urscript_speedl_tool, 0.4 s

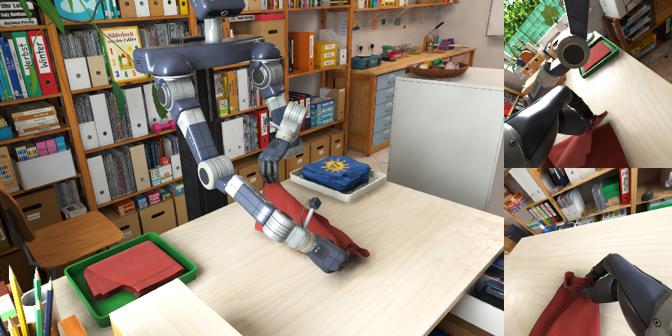R 229 665 932, 50 55 66, 63 29 -72, 0, tips 14 40 125, 20 52 126, 6 52 128, -13 47 122, -28 49 110. L 31 536 1194, -3 100 -3, 72 4 69, 0, tips 13 -41 124, 17 -56 125, 4 -55 126, -13 -48 122, -28 -51 109. Base. Camera 717, -2 38 92, 100 5 0

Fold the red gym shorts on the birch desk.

speedl(in_tool([0.000, 0.000, 0.000, 0.00, 0.00, 0.00]), a=5) # right
rq_move(255) # right
set_thumb([0.000, 0.000, 0.000]) # right
set_index([0.000, 0.000, 0.000]) # right
set_middle([0.000, 0.000, 0.000]) # right
set_ring([0.000, 0.000, 0.000]) # right
set_little([0.000, 0.000, 0.000]) # right
speedl(in_tool([0.000, -0.045, -0.010, 0.08, 0.00, 0.01]), a=5) # left
rq_move(255) # left
set_thumb([0.000, 0.000, 0.000]) # left
set_index([0.000, 0.000, 0.000]) # left
set_middle([0.000, 0.000, 0.000]) # left
set_ring([0.000, 0.000, 0.000]) # left
set_little([0.000, 0.000, 0.000]) # left
set_base([0.000, 0.000, 0.000])
